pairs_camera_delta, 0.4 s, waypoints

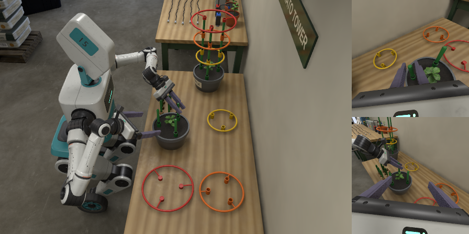R -124 29 1327, 66 -5 75, 62 60 -50, 128. L 28 -42 1590, 64 72 26, -49 64 -59, 30. Base. Camera 1333, -1 -68 -73

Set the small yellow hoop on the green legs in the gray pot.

L: position x=-29 y=-41 z=-5 rotation rx=+0.0 ry=+1.0 rz=+1.2 | base forward=+0 left=+0 turn_left=+0.0
